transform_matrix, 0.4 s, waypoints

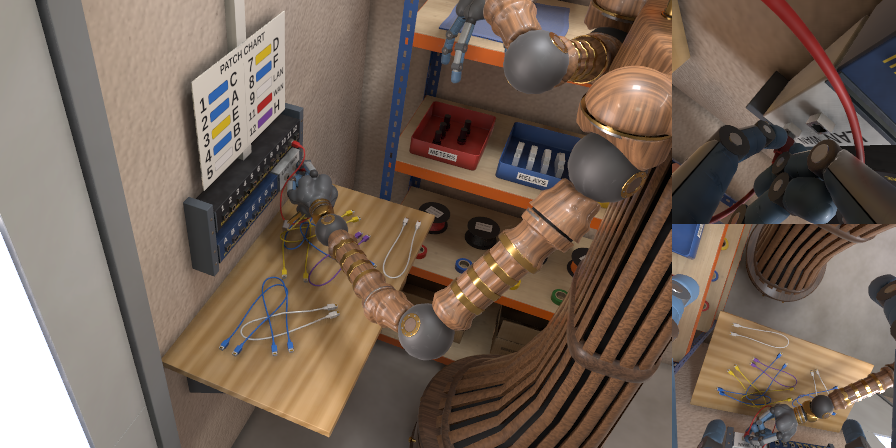R 355 -165 592, -19 15 -97, 43 90 5, 195, tips 0 -110 179, 109 0 179, 0 109 179, -109 0 179. L 776 -74 214, 60 -79 -8, 80 60 7, 0, tips 0 -21 145, 13 3 180, 0 24 105, -13 4 179. Base. Camera 266 1226 1254, 22 -72 -66, -94 -34 5
right matrix: -0.880 0.434 -0.195 0.355 0.411 0.899 0.148 -0.165 0.239 0.051 -0.970 0.592; gripper: 0.195; thumb: 0.000 -0.110 0.179; index: 0.109 0.000 0.179; middle: 0.000 0.109 0.179; ring: -0.109 0.000 0.179
left matrix: 0.012 0.797 0.604 0.776 0.105 0.600 -0.793 -0.074 -0.994 0.073 -0.076 0.214; gripper: 0.000; thumb: 0.000 -0.021 0.145; index: 0.013 0.003 0.180; middle: 0.000 0.024 0.105; ring: -0.013 0.004 0.179
base: 0.000 0.000 0.000

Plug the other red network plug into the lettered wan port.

right matrix: -0.880 0.434 -0.195 0.355 0.411 0.899 0.148 -0.166 0.240 0.050 -0.970 0.592
left matrix: 0.011 0.793 0.609 0.778 0.106 0.605 -0.790 -0.075 -0.994 0.073 -0.077 0.214; thumb: 0.000 -0.026 0.139; index: -0.003 0.007 0.170; middle: 0.000 0.026 0.112; ring: 0.003 0.004 0.170
